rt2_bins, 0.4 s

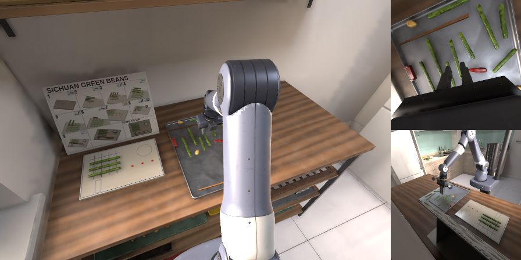R 595 -108 66, 28 -1 -96, -1 -100 1, 23. Base. Camera 20 129 674, 68 -21 -70, -30 -95 0

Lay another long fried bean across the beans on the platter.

0 134 127 105 130 127 128 202 128 128 128
